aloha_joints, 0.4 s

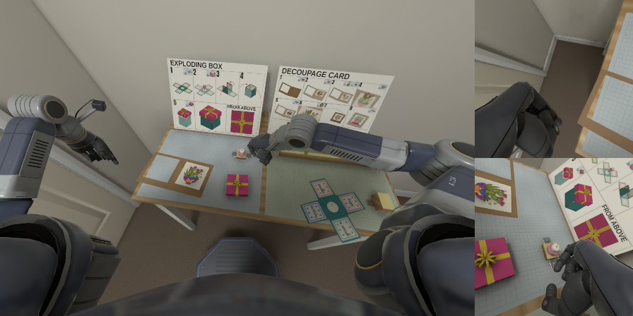R joints 47 79 -97 111 63 -58 32, 439 -79 74, -10 -2 -100, 78 62 -9, 11, tips 17 29 107, 18 65 108, 6 44 74, -10 40 66, -22 39 59. L joints 77 67 -67 87 61 -106 44, 408 441 101, -37 -38 -85, -60 -60 53, 0, tips 21 -44 80, 17 -47 124, 6 -44 74, -10 -40 66, -22 -38 60. Torso joints 532. Base. Head 0 56. Camera 104 1 581, 56 0 -83, 0 -100 0
[1.346, 1.177, -1.173, 1.510, 1.067, -1.842, 0.774, 0.00, 0.021, -0.044, 0.080, 0.017, -0.047, 0.124, 0.006, -0.044, 0.074, -0.010, -0.040, 0.066, -0.022, -0.038, 0.060, 0.814, 1.387, -1.693, 1.935, 1.106, -1.013, 0.561, 0.11, 0.017, 0.029, 0.107, 0.018, 0.065, 0.108, 0.006, 0.044, 0.074, -0.010, 0.040, 0.066, -0.022, 0.039, 0.059, 0.532, 0.000, 0.000, 0.000, 0.000, 0.977]

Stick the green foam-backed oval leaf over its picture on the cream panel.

[1.344, 1.177, -1.173, 1.509, 1.067, -1.842, 0.774, 0.00, 0.021, -0.044, 0.081, 0.017, -0.049, 0.125, 0.006, -0.044, 0.074, -0.010, -0.040, 0.066, -0.022, -0.038, 0.060, 1.052, 1.377, -1.652, 1.749, 1.574, -0.963, -0.317, 0.11, 0.017, 0.029, 0.107, 0.018, 0.065, 0.108, 0.006, 0.044, 0.074, -0.010, 0.040, 0.066, -0.021, 0.039, 0.059, 0.532, 0.000, 0.000, 0.000, 0.000, 0.977]
